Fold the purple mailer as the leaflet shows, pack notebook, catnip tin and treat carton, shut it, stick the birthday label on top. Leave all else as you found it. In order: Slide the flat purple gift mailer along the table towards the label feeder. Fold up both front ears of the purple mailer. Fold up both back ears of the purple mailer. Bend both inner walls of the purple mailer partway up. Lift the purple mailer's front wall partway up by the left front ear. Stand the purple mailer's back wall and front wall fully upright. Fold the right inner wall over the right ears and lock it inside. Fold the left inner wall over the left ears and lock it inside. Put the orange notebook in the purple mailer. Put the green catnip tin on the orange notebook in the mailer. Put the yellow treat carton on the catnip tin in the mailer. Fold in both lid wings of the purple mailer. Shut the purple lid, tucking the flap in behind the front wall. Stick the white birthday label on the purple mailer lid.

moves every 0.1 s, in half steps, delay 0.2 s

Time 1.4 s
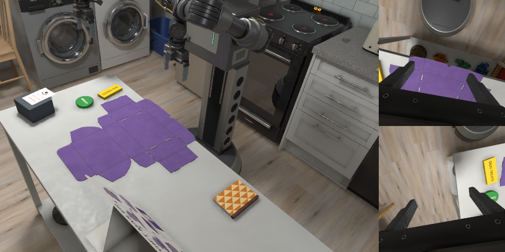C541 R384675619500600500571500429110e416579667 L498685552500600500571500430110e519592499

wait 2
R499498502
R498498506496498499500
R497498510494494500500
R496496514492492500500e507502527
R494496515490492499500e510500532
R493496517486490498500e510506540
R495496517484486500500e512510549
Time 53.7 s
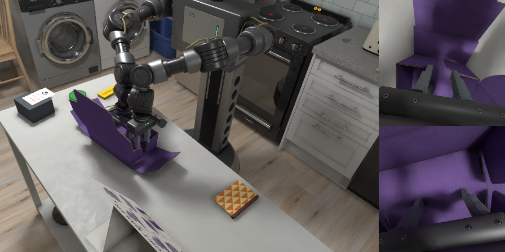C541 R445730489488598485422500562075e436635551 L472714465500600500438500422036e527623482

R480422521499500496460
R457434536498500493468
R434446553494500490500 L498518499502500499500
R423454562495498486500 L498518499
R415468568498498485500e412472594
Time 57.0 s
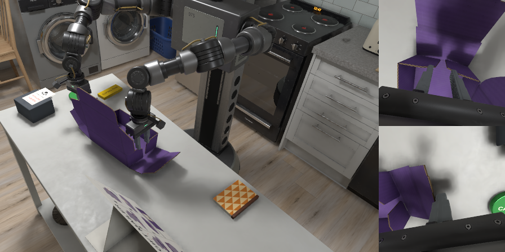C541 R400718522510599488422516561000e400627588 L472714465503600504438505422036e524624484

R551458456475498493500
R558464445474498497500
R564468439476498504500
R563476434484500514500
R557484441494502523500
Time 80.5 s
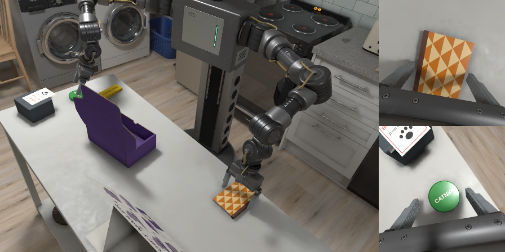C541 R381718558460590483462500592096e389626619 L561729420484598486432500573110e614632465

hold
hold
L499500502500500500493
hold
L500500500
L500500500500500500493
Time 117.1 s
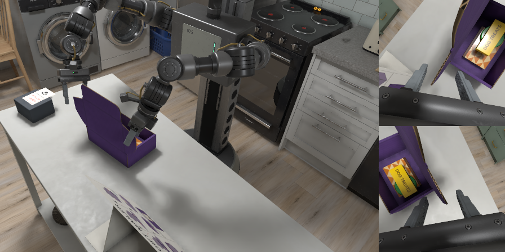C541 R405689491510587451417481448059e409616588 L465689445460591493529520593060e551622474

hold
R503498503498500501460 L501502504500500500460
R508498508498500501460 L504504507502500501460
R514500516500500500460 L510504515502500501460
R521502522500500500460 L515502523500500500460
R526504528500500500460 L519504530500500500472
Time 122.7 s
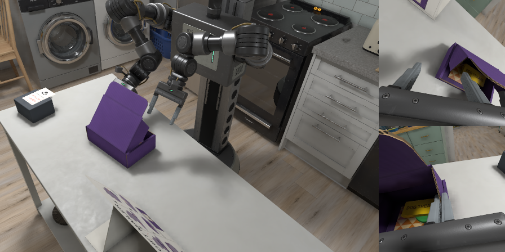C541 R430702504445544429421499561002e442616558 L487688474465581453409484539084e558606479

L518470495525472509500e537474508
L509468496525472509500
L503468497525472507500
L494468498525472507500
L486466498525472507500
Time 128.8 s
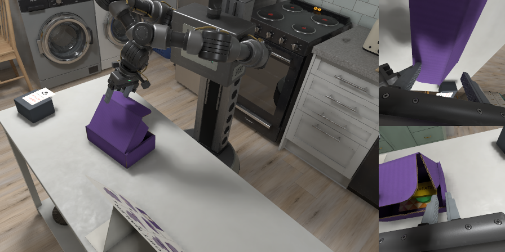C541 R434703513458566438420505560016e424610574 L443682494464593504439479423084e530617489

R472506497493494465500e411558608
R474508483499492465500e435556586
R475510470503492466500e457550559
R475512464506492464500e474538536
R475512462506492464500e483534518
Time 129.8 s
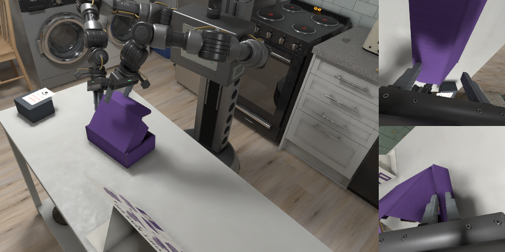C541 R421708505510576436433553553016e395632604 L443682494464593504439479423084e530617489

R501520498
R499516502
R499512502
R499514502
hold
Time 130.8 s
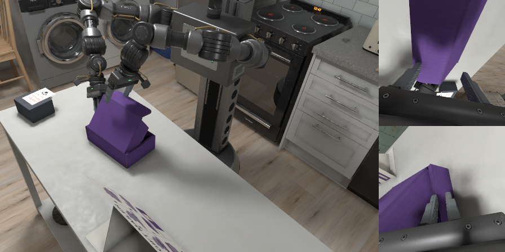C541 R422713502512575435434555552017e395636602 L443682494464593504439479424084e530617489

L501550498
L499558496
L496560493
L494556492
L494552490
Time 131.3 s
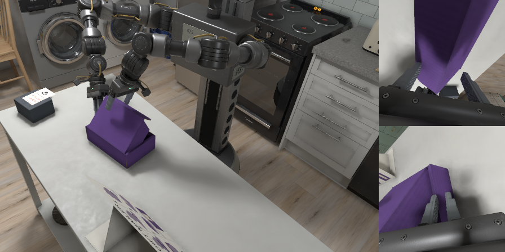C541 R422714502512575435434555552017e395637602 L443693494464593504440480423084e530623486

L492540490
L494532490
L496528493e499510498
L501530498
L503530503
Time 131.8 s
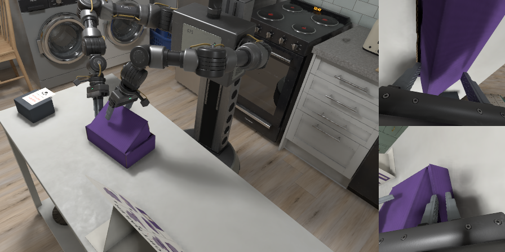C541 R422714502512575435434555552017e395636602 L442702493464593504440480423084e528630485

L505526505
L505520505
hold
hold
hold
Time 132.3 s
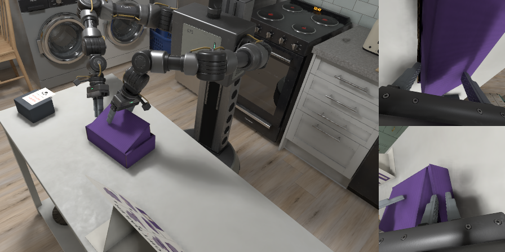C541 R422714502512575435434555552017e395636602 L443707494463593502440478423086e529632483

L503508505502500499524
L508510510
L511510513
L509510513
L506512510
L506518508
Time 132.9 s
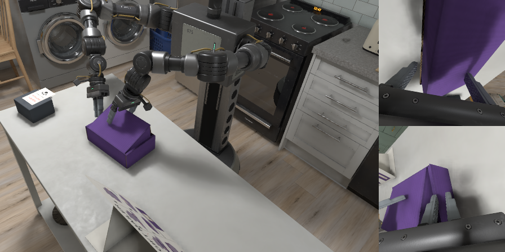C541 R422714502512575435434555552017e395636602 L445709496463593503440478423107e530633482

R502512501502500501500 L504526507
L505528505
L503528505
L501528502
L501522502
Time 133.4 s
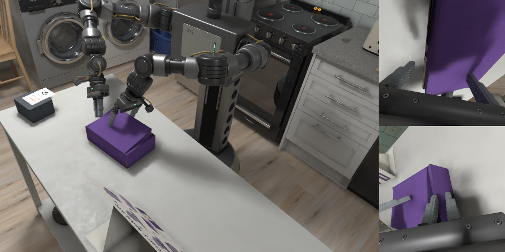C541 R422714502512575435434555552017e395637602 L446712497462593502440478423110e530635481

L499516502
hold
hold
R499480502502500499516 L499484502503500497460
R494452507501502498500 L502456501503500497460
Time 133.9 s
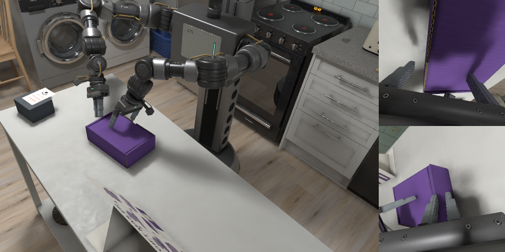C541 R422714502511575435434555552017e395637602 L446716497462593502440477423110e530638481

R473444522493508494500e489476549 L502436494504500499460
R451460543485514486500e476502582 L510436486506498500460
R432480554480518480500 L520450456512494501460
R422494558477520479500 L528470427518490501460e550492470
R422500560477520479500 L536480404522488502460e555500465
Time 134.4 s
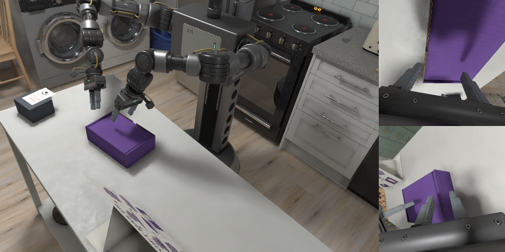C541 R417705507512572431440560553033e393634611 L447705496463593504441480422076e532631481

R426498559477520479500 L539482403524488502471
R424496560477520477500 L541480403524488502500
R423496562477520477500 L536482412522490502500
R421498562477520479500 L523488444514494502500
R421498562477522479500
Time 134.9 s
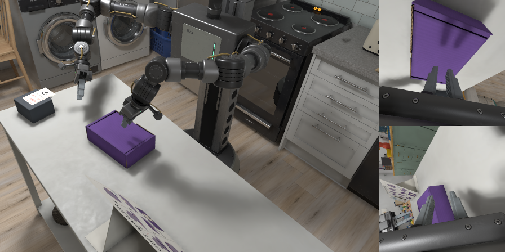C541 R397703522510554416463580547033e388646640 L455699474460590518449495414018e544632474

R421496562477522479500e516528571 L501500498
R423496562477520479500e517522560 L499500502
R421498562477520479500
R421498562477520479500
R421500562477520479500
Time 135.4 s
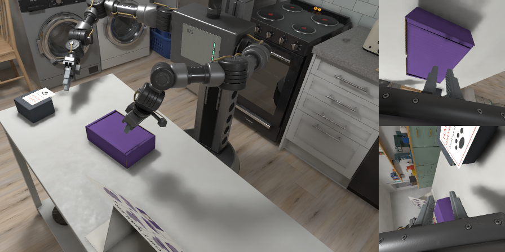C541 R376703538502534406487593534033e391655660 L458697467459588522451500413018e546632473

R426506559477520479500
R447534542483514485500
R473556522492508492500
R490544506
R498518499
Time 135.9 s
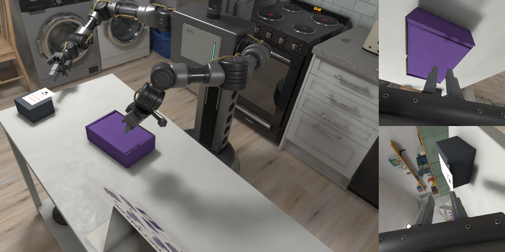C541 R358705553490517402508598516033e394662668 L458697467459589522451499413018e547632472

hold
hold
hold
R498504477
R496506453e485502455
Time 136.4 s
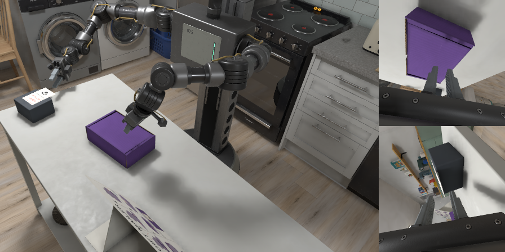C541 R357711553489516402510598515033e393664666 L458697467459589522451500413018e547632472

R496506447
R495506457
R497506464
R496504468
R498502479
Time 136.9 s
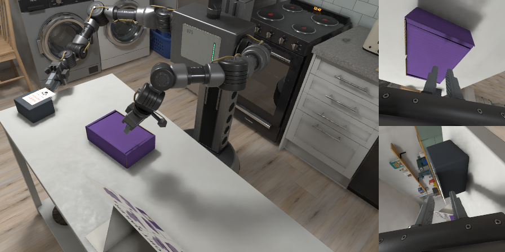C541 R356712544490516402510598515033e391665658 L458697467459589522451500413018e547632472

R500502492
hold
hold
hold
hold
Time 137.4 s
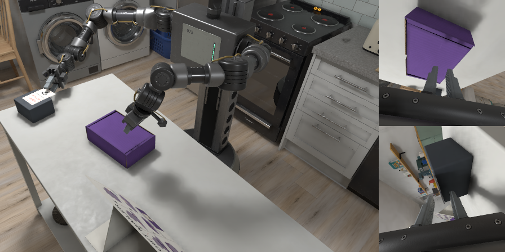C541 R355713540489516402510598515033e390666653 L458697467459589522451500413018e547632473

R500498500500500500467
R500496500
R500494500
R500494500
hold
R500500500500500500500
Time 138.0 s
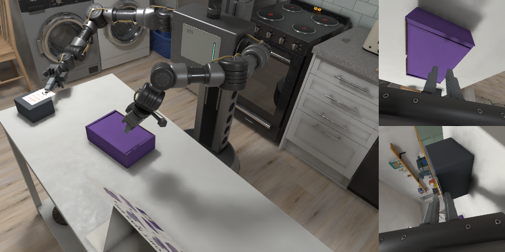C541 R355712540489516402510598515005e390666654 L458697467459589522451500413018e547632472

hold
hold
R500490500
R502478501
R502468501
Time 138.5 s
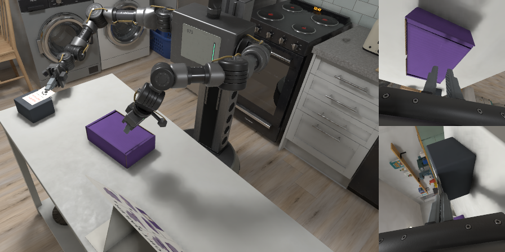C541 R355712540489515402510598514000e390666654 L458697467459589522451500413018e547632472

R501468502
R499464502
R500458500
R507450498
R521446493
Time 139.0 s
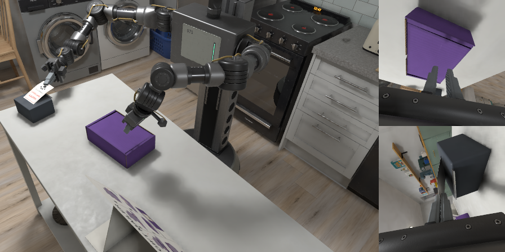C541 R355703540489516402510598514000e390663657 L458697467459589522451500413018e547632473

R554456484
R588476472e500486506
R609490465500502500500e499492498
R611494464e496500484
R613498464e494506476
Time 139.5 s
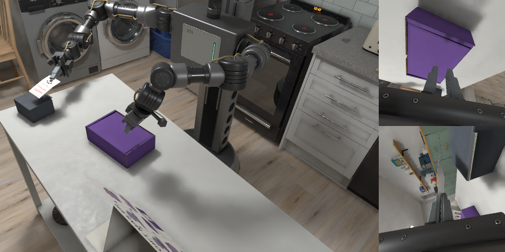C541 R368694536489516402510598514000e391658660 L458697467459589522451500413018e547632473

R613496464e491502464
R613496464
R611496464
R611496464
R611496464500500500500
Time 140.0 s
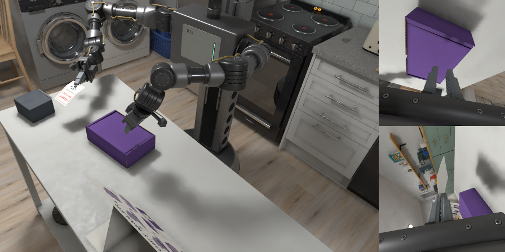C541 R397693527488516402510598514000e389659653 L458697467459589522451500413018e546632473

R609498457e495526405
R605504450e501534390
R599506442500502500500e510542380
R590510435e519546377
R581514431e528548381
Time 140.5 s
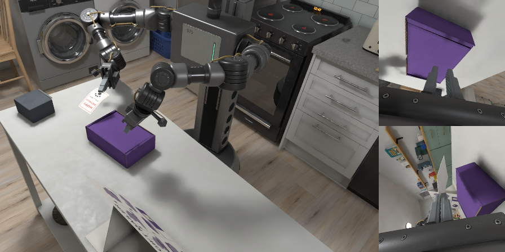C541 R425693515488516402510598514000e388665632 L458697467459589522451500413018e546632473

R576516427e537550388
R572516424e544544392
R567516427e546534400
R544510454
R517504484500502500500
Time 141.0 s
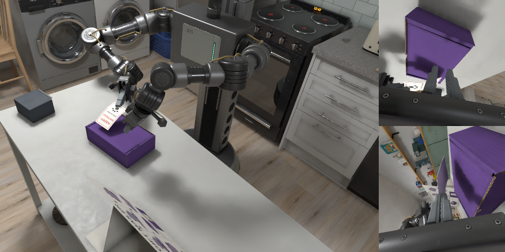C541 R445696497487515402510598514000e395676602 L458697467459589522451500413018e547632472

R500498500
hold
hold
hold
R498516499
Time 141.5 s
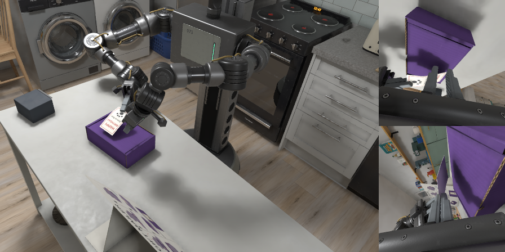C541 R449697493486515402510598514000e400679594 L458697467459589522451499413018e546632473

R498530499
R500536500
R503532503
R503528505
R503524505 L495500503
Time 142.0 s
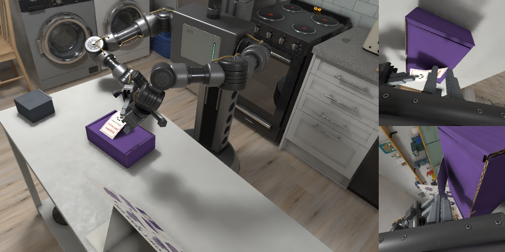C541 R449703493486515402510598514000e401683594 L458697467459589522451500413018e547632473

R503520505e506514500 L475508516499506498500
R503518503e505508497 L453516529497514495500
R501514502 L440522538496518493500
R499512502 L438522537496518493500
L447528533497514495500
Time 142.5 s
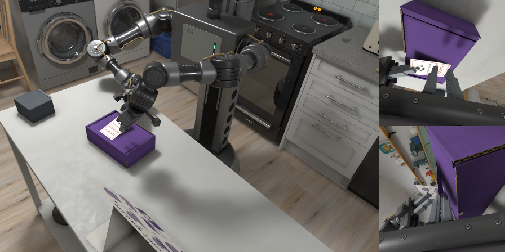C541 R450708493486516402510598514000e403688595 L452699470463590524446500416018e540632476

L460534524497508497500
L474542518498504499500
L482542512
L490534508
L497524503
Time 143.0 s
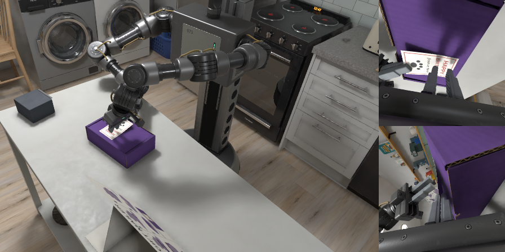C541 R450710494486515402510598514000e403690595 L441708477468591525438500421018e522637488

L500516500
L502516501
L500518500
L500516500
L500504500
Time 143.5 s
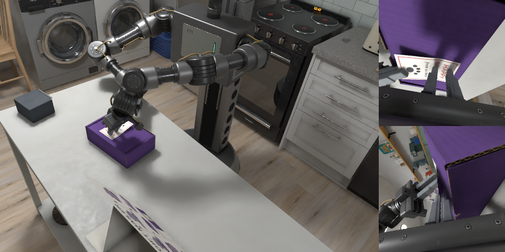C541 R450710494486516402510598514000e403689595 L440712478467591525438499421018e521640488

L497492503
L476490518
L458492534
R499500502 L465504530
L484514512
